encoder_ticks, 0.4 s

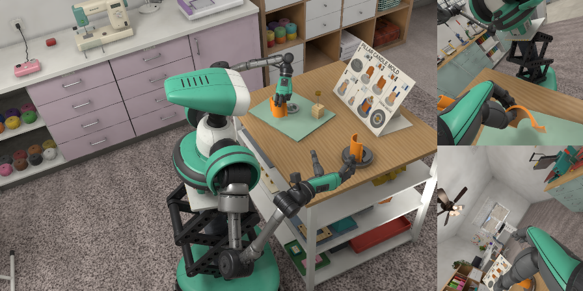R joints -13 42 79 137 -73 59 -98, 351 -363 455, 53 85 8, 85 -53 -4, 96, tips 15 -12 123, 21 106 124, 4 106 125, -13 107 122, -28 104 102. L joints 80 69 -66 86 119 -107 -89, 424 351 135, -16 7 -99, 42 91 0, 0, tips 15 -38 124, 23 -52 125, 6 -52 124, -10 -40 58, -21 -40 53. Torso joints 200. Base. Camera -90 -1180 1369, 9 74 -67, 96 -24 -14
1895,2524,2948,3605,1219,2721,927,96,15,-12,123,21,106,124,4,106,125,-13,107,122,-28,104,102,2962,2831,1298,3024,3407,826,1037,0,15,-38,124,23,-52,125,6,-52,124,-10,-40,58,-21,-40,53,200,0,0,2048

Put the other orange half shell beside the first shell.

1894,2521,2944,3606,1218,2720,923,96,15,-12,123,21,106,124,4,106,125,-13,107,122,-28,104,102,2992,2833,1308,3029,3435,942,1254,0,17,-58,116,21,-42,121,5,-43,120,-10,-41,57,-21,-41,52,202,0,0,2048
